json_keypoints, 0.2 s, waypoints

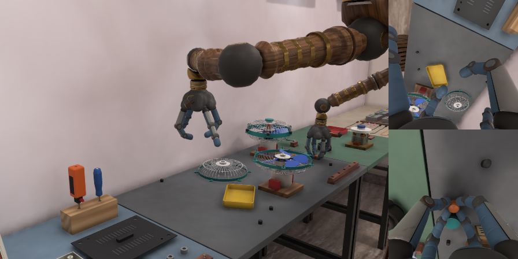R 531 -519 21, 5 -5 -100, 68 73 -1, 26, tips 0 -21 180, 23 0 180, 0 24 180, -22 0 180. L 578 422 298, 0 -1 -100, 40 92 -1, 46, tips 0 33 163, 146 0 157, 0 -33 163, -144 0 160. Base. Camera -298 1415 653, 65 -72 -24, -74 -67 0
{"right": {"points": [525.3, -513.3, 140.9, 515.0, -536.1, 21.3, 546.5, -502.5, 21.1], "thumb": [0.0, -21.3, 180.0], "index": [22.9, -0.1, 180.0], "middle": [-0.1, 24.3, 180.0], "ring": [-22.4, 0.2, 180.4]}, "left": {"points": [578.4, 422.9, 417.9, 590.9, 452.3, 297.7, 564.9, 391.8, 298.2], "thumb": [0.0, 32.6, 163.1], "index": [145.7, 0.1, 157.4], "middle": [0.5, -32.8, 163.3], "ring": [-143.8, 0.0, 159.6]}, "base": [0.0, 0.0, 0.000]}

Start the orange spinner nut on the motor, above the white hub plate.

{"right": {"points": [525.0, -513.8, 141.0, 520.1, -530.4, 21.3, 540.8, -509.1, 21.2], "thumb": [0.0, -13.3, 175.0], "index": [12.9, -0.1, 174.0], "middle": [-0.1, 12.3, 174.0], "ring": [-11.4, 0.2, 173.4]}, "left": {"points": [577.9, 422.6, 418.2, 590.4, 452.7, 298.1, 564.9, 391.8, 298.3], "thumb": [0.0, 32.8, 163.2], "index": [145.4, 0.1, 157.7], "middle": [0.4, -33.0, 163.2], "ring": [-146.6, 0.0, 156.9]}, "base": [-0.3, -0.4, 0.000]}
